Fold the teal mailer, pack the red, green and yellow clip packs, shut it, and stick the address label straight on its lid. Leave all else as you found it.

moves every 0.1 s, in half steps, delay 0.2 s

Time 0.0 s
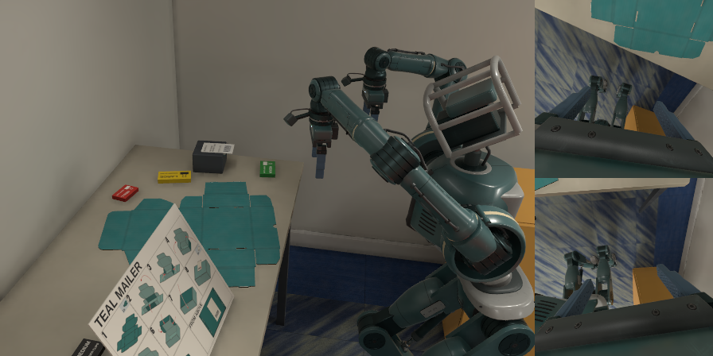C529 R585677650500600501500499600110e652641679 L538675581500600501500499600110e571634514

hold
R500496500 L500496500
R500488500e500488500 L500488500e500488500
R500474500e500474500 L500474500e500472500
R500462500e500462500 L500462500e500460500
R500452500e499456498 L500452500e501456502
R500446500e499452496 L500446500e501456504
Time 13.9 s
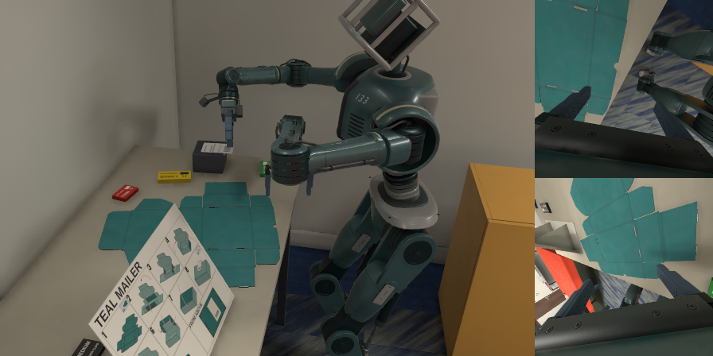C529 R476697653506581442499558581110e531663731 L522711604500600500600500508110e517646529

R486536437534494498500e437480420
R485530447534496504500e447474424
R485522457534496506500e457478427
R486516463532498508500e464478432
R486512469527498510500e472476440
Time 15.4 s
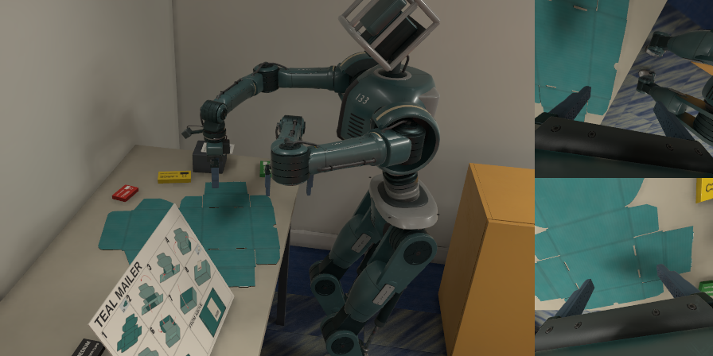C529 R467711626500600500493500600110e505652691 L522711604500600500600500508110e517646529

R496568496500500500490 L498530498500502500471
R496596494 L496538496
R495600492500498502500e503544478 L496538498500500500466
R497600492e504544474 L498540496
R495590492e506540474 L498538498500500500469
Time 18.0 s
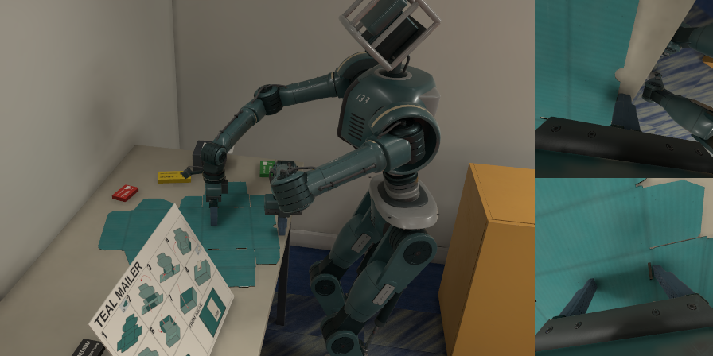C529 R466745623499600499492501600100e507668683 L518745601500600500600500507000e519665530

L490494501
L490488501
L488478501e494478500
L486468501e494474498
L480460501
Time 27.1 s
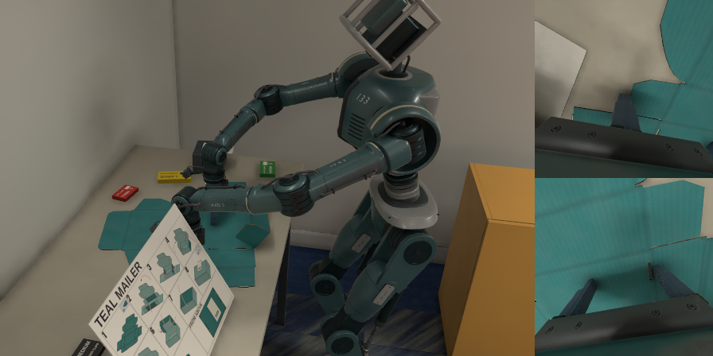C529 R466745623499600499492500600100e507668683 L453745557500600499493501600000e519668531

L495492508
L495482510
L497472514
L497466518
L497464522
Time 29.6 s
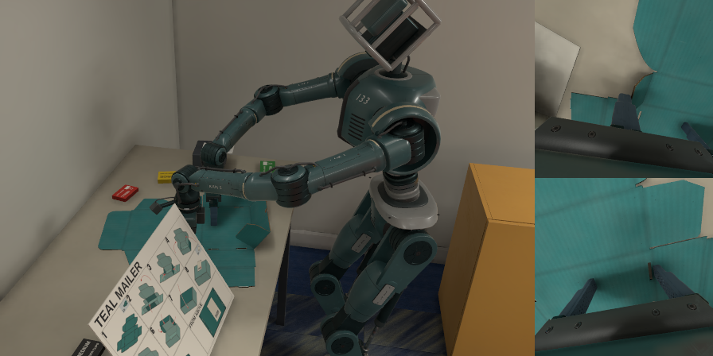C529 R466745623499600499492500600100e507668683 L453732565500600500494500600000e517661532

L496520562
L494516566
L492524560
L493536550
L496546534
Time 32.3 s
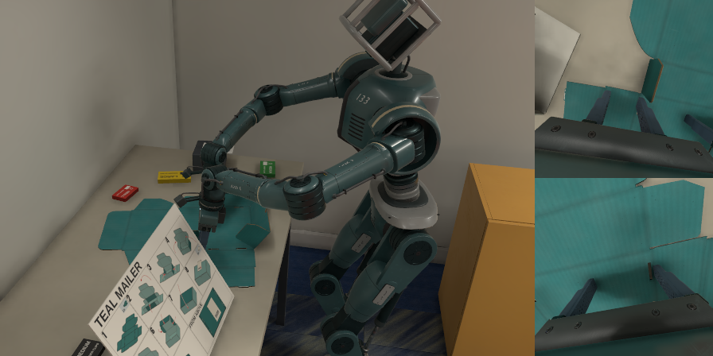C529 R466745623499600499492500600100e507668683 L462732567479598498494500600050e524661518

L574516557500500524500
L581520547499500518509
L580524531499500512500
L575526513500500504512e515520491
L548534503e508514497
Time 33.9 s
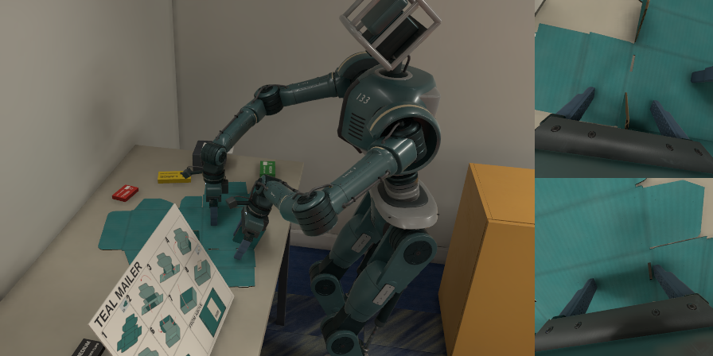C529 R466745623499600499492500600100e507668683 L483742579460591497494500600102e530669514

L466520498
R506522502502500498484 L482528499
R506498506 L490530499
R511468517502500498460
R520438537502500502460
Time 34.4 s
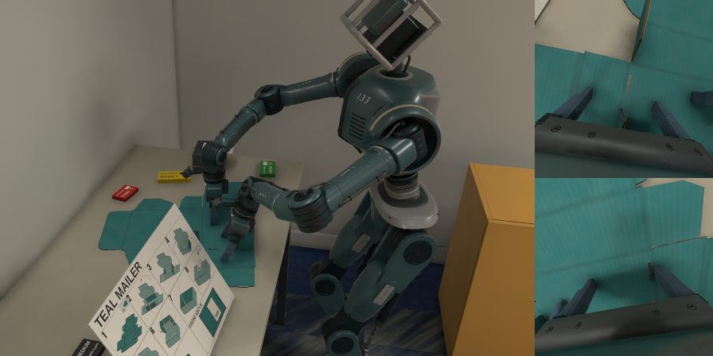C529 R466745623498600499492500600100e507668682 L475744579460592497494501600104e528669517

R538422555502500504460e508450589
R558430566502500504460
R570436567502500506460
R576440563501500508460
R579442555501500508460
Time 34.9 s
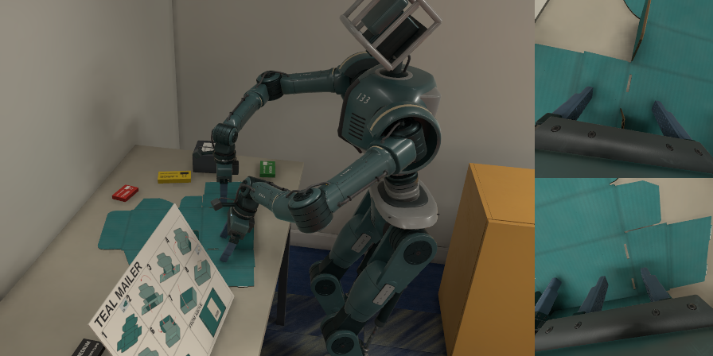C529 R474730634496600501492499600054e508660699 L475744579460592497494501600104e528669517

R589466548504500506464
R596498538503502508500e534492554
R578538527503502508500 Le498506506
R551568517503500508500
R521586509502500506500
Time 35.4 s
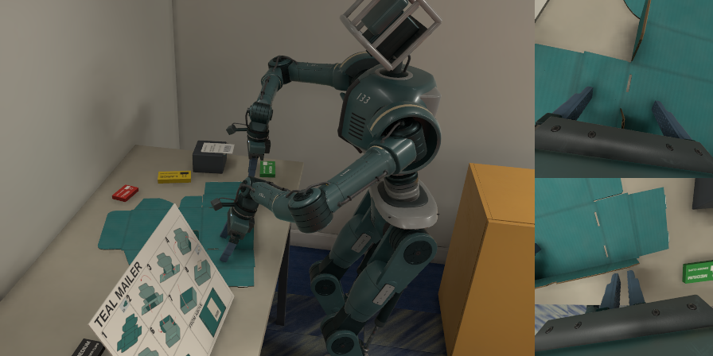C529 R497719648487599502493497600009e518654719 L475744579460592497494501600104e528669517

R500586502501500508500
R478574493504500506500
R463558486504500506500
R444534492490498503500
R436514500476494498500e516488527
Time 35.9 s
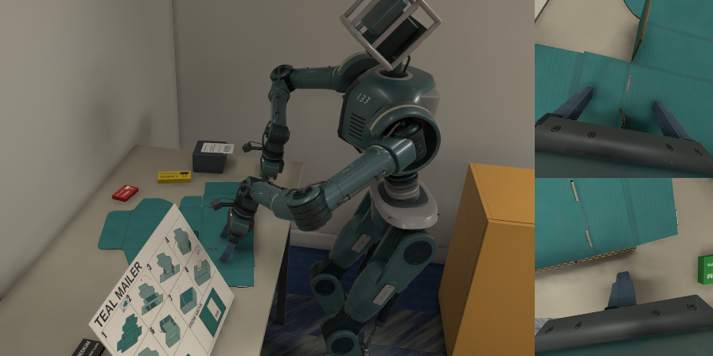C529 R503738649480598504494495600000e520664719 L475744579460592497494501600104e528668517

R432500496471494490500
R433494480471496484500
R442494462477498476500
R453494447486498471500
R474498436496500470500
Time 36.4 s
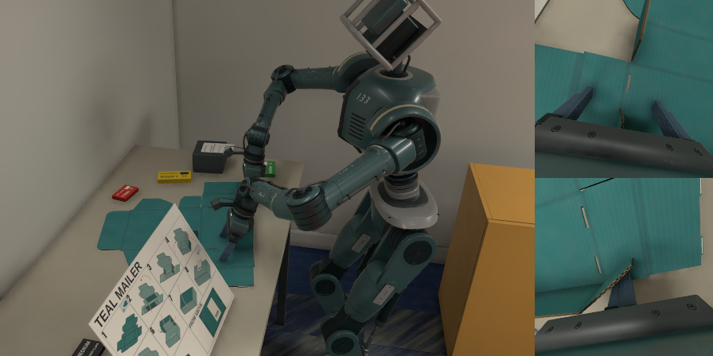C529 R489742647485598487491512599000e521664720 L474744579460592497493501600104e527668517

R492502431504500470500
R512506433512498473500
R530508442520498475500
R537508456523498483500e473496428
R536506470523498491500
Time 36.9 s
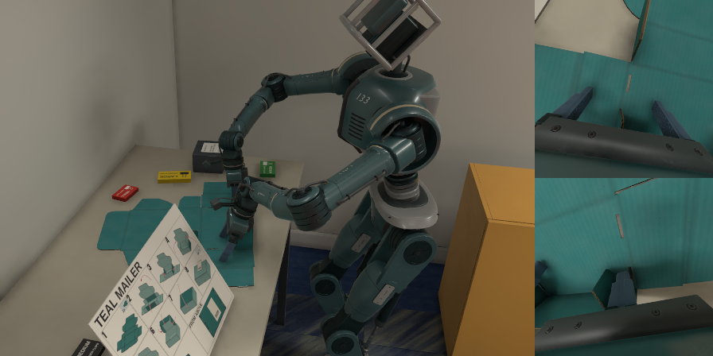C529 R484741632510598485494516599000e512666703 L474744579460592497493501600104e527668517

R521504485514498497500
R510504495
hold
hold
hold
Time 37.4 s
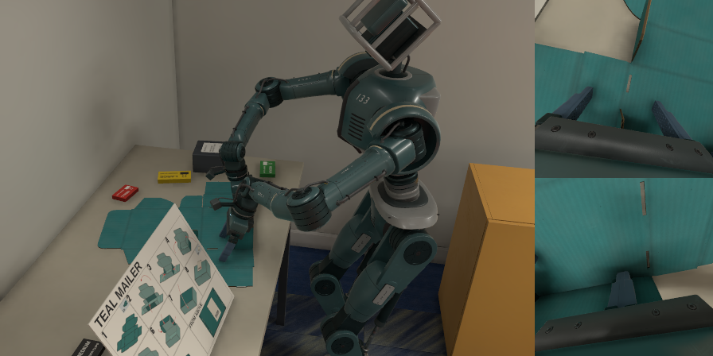C529 R490742625517598500493501600000e507665691 L474744579460592497494500600104e527668517

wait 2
R466496494
R428488491498500500500
R398482503501502516500
R392486521502502530500
R399490547502502528500e499480516
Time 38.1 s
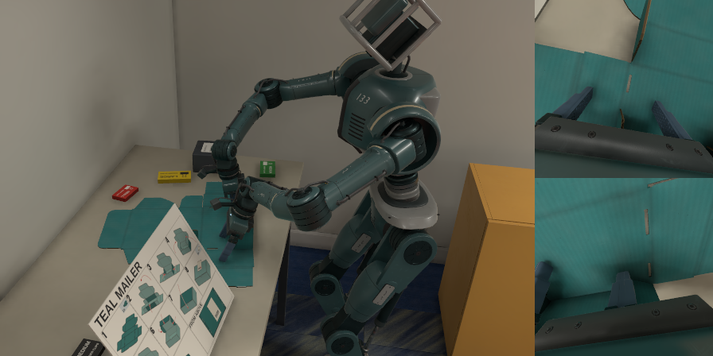C529 R481740624516599499493502600000e507665688 L474744579460592497495501600104e527668517

R409494570501502516500e502484526
R420498585e504490528
R428500589500500502500e506494528
R430500590
R434504588
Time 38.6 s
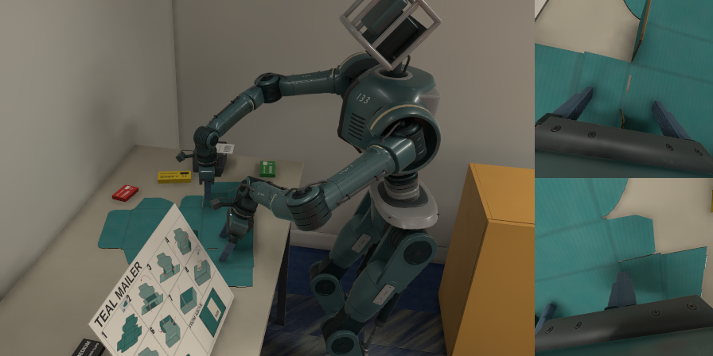C529 R458738640500600500494500600000e506661691 L474744579460592497495501600104e527668517

R456522563500500500500
R475538538
R491544515
R496536504
R498524498
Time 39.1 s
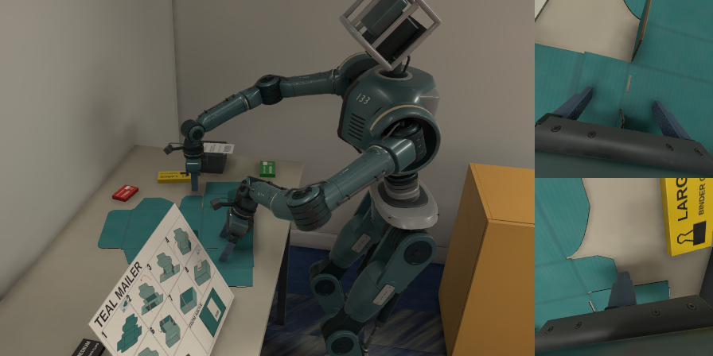C529 R447742656500600500494500600000e507663693 L474744579460592497495501600104e527668517

hold
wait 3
R496506498
hold
hold
R496510498
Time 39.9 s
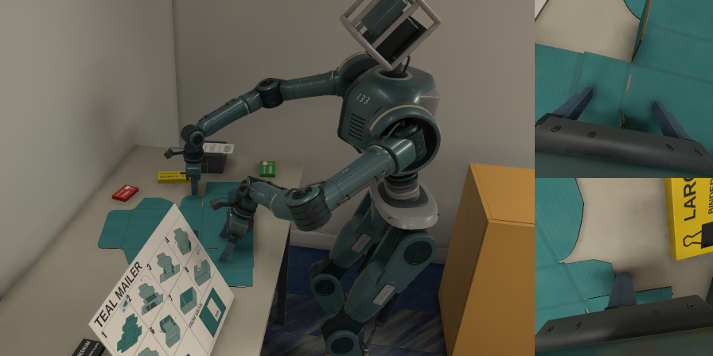C529 R447745656499600500494500600000e508666692 L474744579460592497495501600104e527668517

R496514498
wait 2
R496508496 L500530498
R497504492 L502530500
R497502486
R497502482
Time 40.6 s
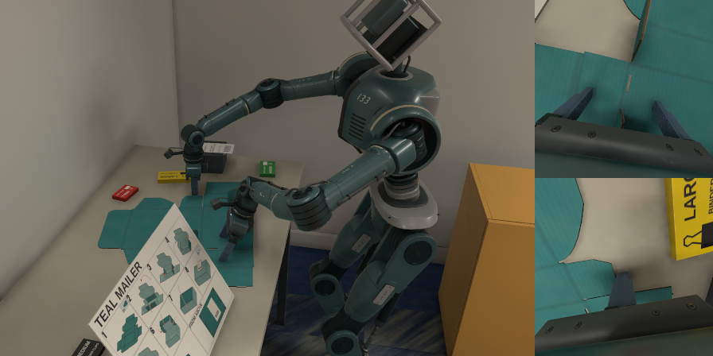C529 R447745656500600500494499600000e507666691 L474744579460591497494501600104e527668517

hold
R499500488
R499498490
R499492490
R499482488
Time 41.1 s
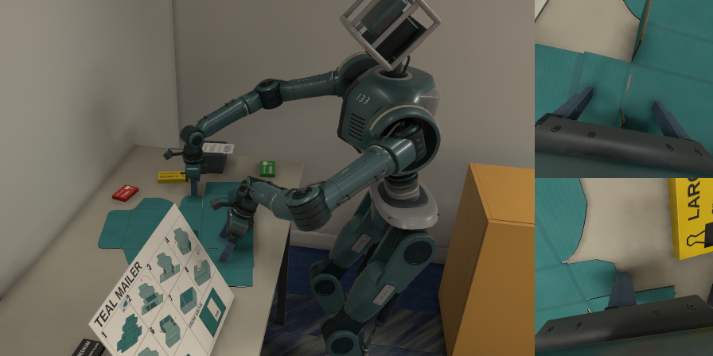C529 R446745655499600501495499600000e507666690 L474744579460591497494501600104e527668517

R499472484
R499468480
R500466476e496476502
R500466470
R500468464
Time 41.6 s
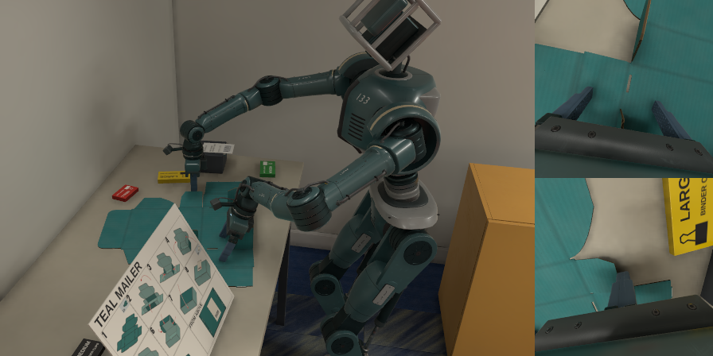C529 R446740654499600502495498600000e507663692 L474744579460591497494501600104e527668517

R501472462
R500480470
R497506518
R494534564
R494564560
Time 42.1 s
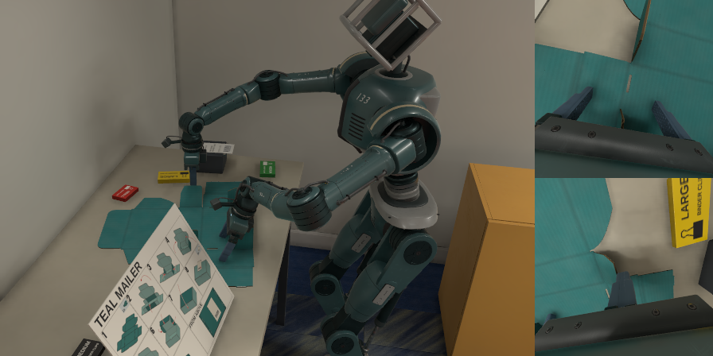C529 R447731648499600501494499600000e506658690 L474744579460591497494501600104e527668517

R497578518
R499558486
R497522482
R497488482e494486494
R499470482
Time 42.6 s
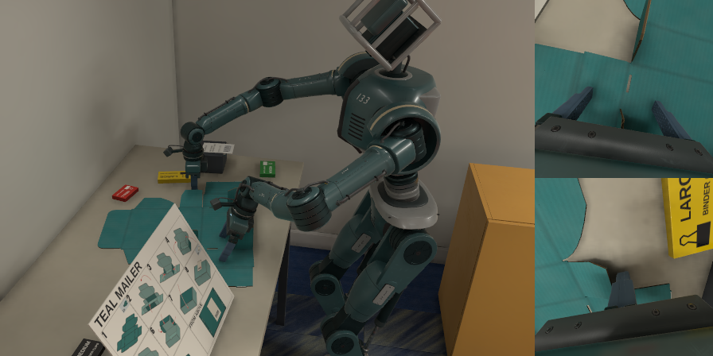C529 R446744656500600500494500600000e507665692 L474744579460591497494501600104e527668517

R497462480
R499464478
R500468474
R500474472
R498478470
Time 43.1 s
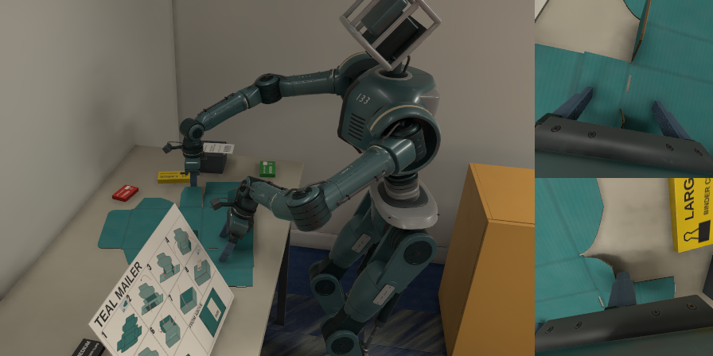C529 R447737651499600500494500600000e506661691 L474744579460591497494501600104e527668517

R498484468
R499500458
R499516448
R502520438
R502518436
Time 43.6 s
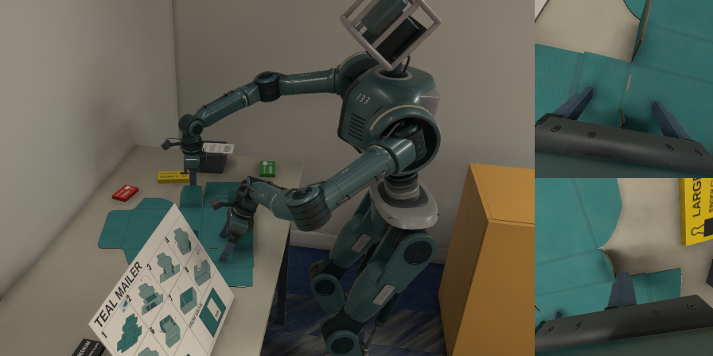C529 R447731643499600500494500600000e505659687 L474744579460591497494501600104e527668517

R500524440
R499538448
R500546464
R499546478
R499532492
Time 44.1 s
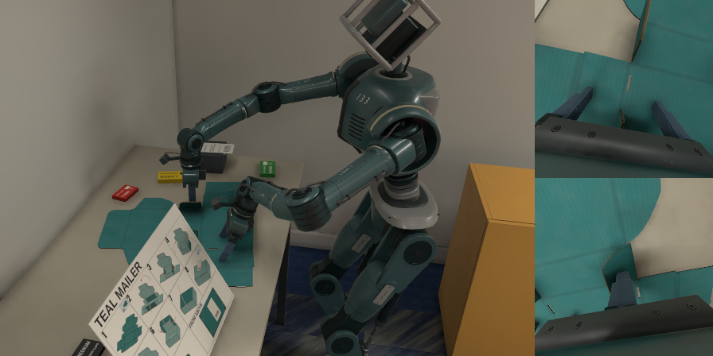C529 R448737628500600500494499600000e505663673 L474744579460591497494501600104e527668517

R496518498
hold
hold
hold
hold
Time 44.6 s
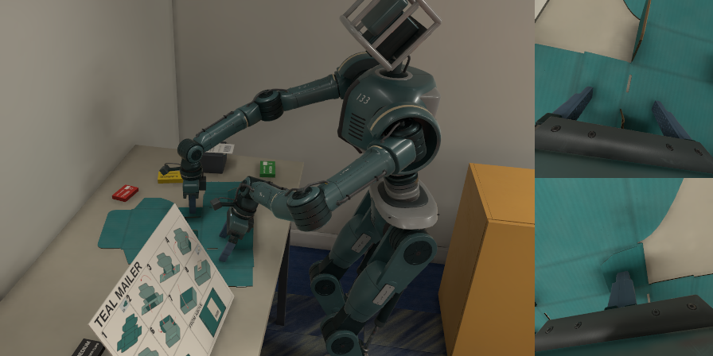C529 R448743625500600500494500600000e506667667 L474744579460591497494501600104e527668517

hold
R495478514e494478528
R494448530e490460555
R493430548500500500500e489454569
R495434550e494460564
R491448540500500502500
R489466521500500504521
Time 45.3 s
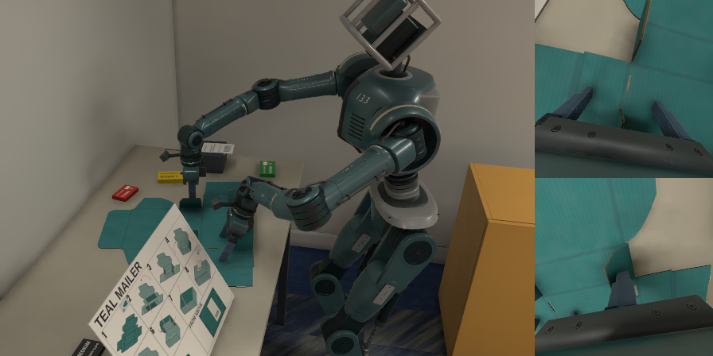C529 R448732632499600500494500600000e504661676 L474744579460591497494501600104e527668517

R484482507500500506500
R480490497499500508536
R480498495499500510500
R482504493499500510514
R484522497500500506500
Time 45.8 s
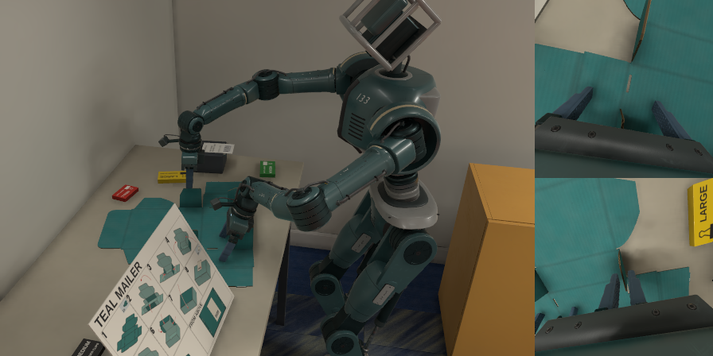C529 R445725636493600500494500600021e504656683 L474744579460591497494501600104e527668517

R486540497500500502491
R488552497
R492550497
R494534500
hold
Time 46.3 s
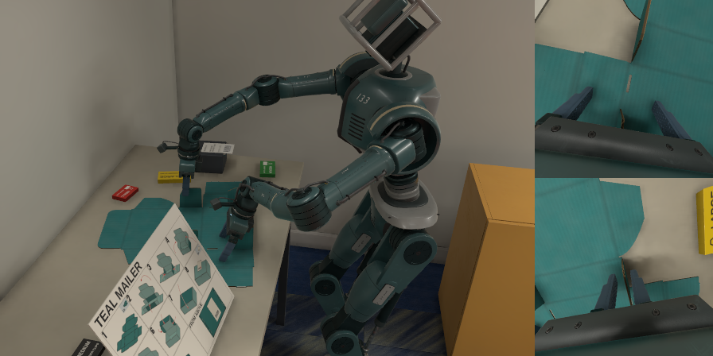C529 R442732635490599499494500600024e504659681 L474744579460591497494501600104e527668517

R496504502
R498504500500500500476
hold
hold
hold
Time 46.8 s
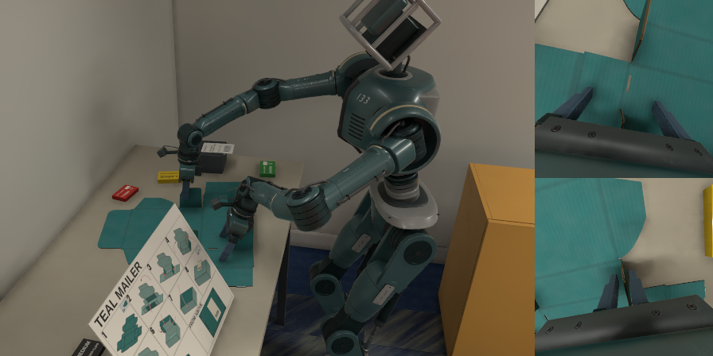C529 R442735635489599499494500600015e505661679 L474744579460591497494501600104e527668517

R496502500
hold
R498502500502500500500
R502496500502500504500
R508490503499500510500
R518482503499500514500e501476550
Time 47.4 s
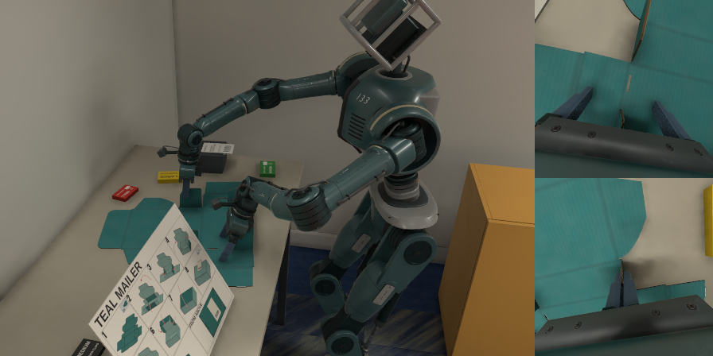C529 R442735635489599499494500600002e505661679 L474744579460591497494501600104e527668517

R528478502499498516500
R538478501499498518500
R548482499499498518500
R552490495499496516500
R555498494499494516500
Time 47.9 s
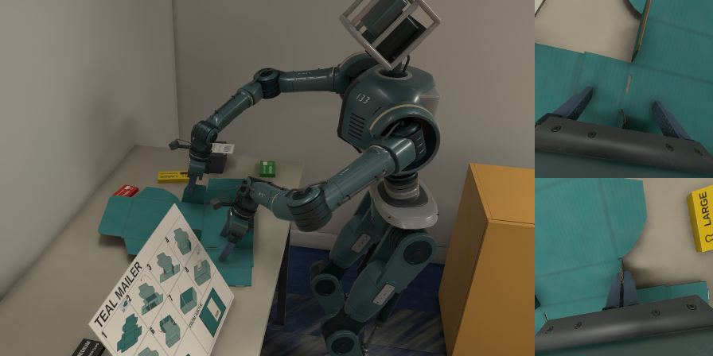C529 R446731636472596500495499600002e506656692 L474744580459591500497499600104e528668516

R557506492497494514500
R557512492497494516500
R553518489497494514500
R547524489497492514500e509514517
R549534489497492510500
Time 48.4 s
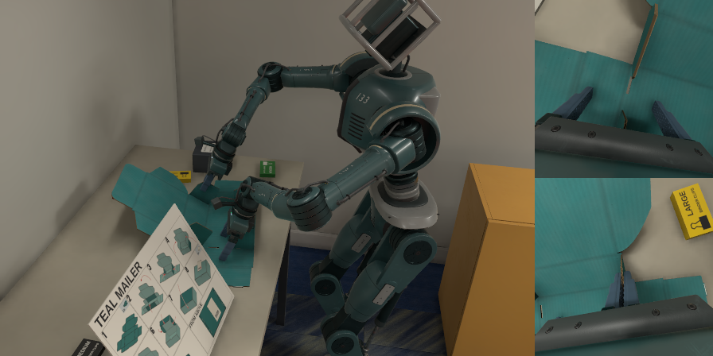C529 R457729638453588500497499600003e509656703 L474744580459591498496500600104e528668517

R547544491499492508500
R539548491500492504500
R531550492500492498500 L500528494500494498486
R519546491500492494500 L496516494
L492504493500494498460
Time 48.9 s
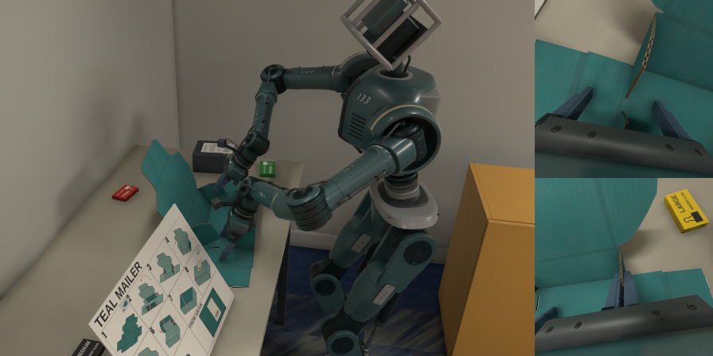C529 R465730637437578498497500600004e511660706 L474744580459591498496501600104e527668517

L490502497502496498460
L492502497502498500460
L498502500500500500460
L498504500500500500460
L496504502500500500460
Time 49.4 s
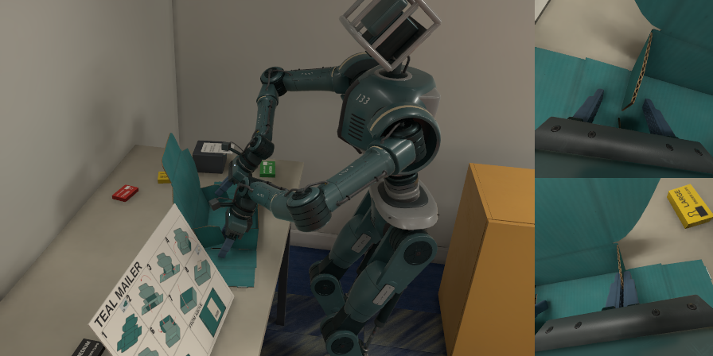C529 R467732636436577496495501600002e512661707 L473744579460592498494500600064e527668517

L496504500500500500460
L498504500500500500463
hold
hold
hold
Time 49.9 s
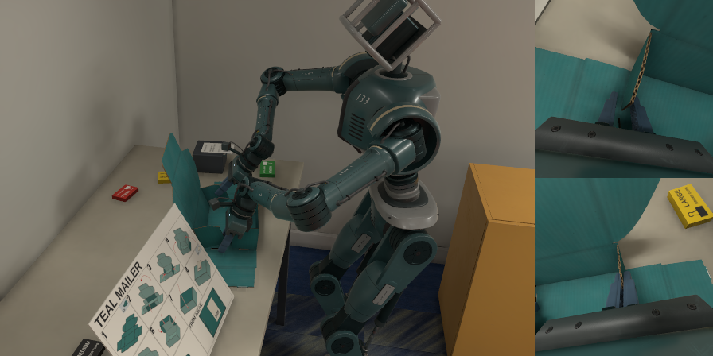C529 R467732636436577496495501600002e512661707 L473744579460591497494500600019e527668517

hold
hold
hold
R498502500500500500500
hold
hold
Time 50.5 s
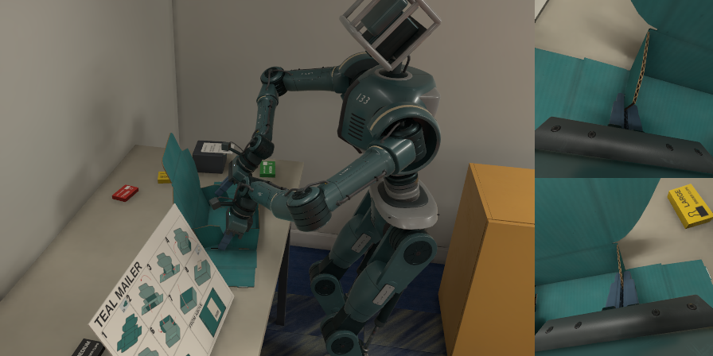C529 R467732636436577496495501600002e512661707 L473743579460591498495500600002e527668517

hold
hold
R500502500502500500514 L504510496
R504502500502500496520 L508516497
R528490500503500490500 L514522499
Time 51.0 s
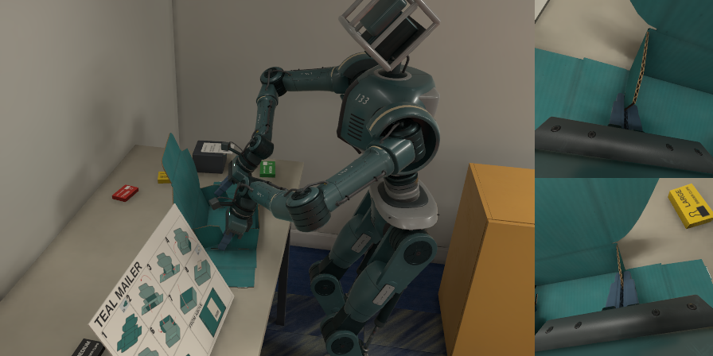C529 R467732636436577496495501600002e512661707 L473744579460591498495500600002e527668517

R550474503503504488500 L518526499
R555460518501506482500e505468520 L518528499
R544456537502506470500
R522470566503504450500
R506488587502502436494
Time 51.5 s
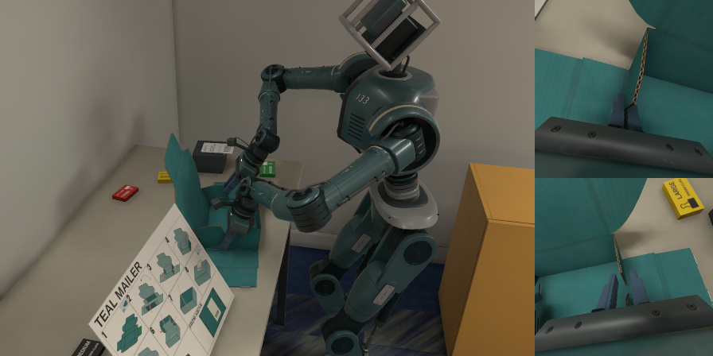C529 R476727638443582498497500600022e512658709 L475744579460592498494500600002e528669517

R498506596498500442500
R498522598497500456478
R501540600500500468500e535502542
R502550598501500478500e534508536
R502558592501500482500e530514530
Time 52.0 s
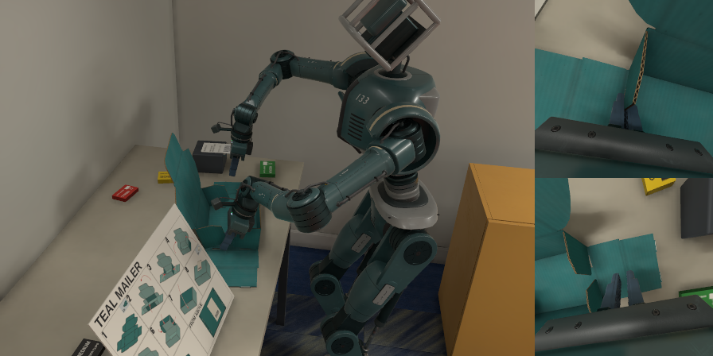C529 R479726659484599500498500600008e521651723 L475744579460591498494500600002e528669517

R504560584501500484500e526518524
R502556556501500490500e511518509
R500550530
R497542508
R498534502
